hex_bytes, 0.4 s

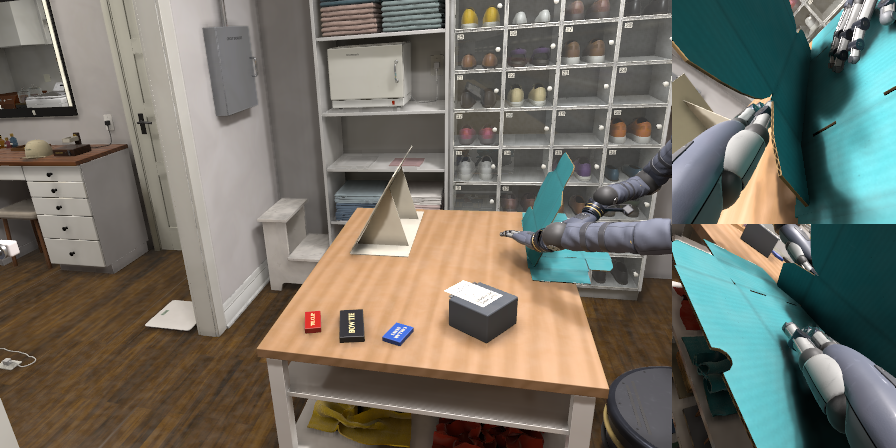R 722 725 1499, -27 94 -20, -86 -32 -39, 30, tips 56 104 75, 27 143 97, 4 155 100, -18 146 96, -40 123 85. L 508 675 1356, -19 92 34, 1 35 -94, 27, tips 49 -107 74, 27 -144 97, 4 -154 102, -18 -145 97, -40 -123 85. Base. Camera 1523, -3 36 93, 100 7 0

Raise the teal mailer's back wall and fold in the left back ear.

800800800800800800D7E8008008007FD80C8017FF7EA81D8007FE80F8018027F192389585E81578A7F7B08800800800800800800800800800800800800800800800800800800
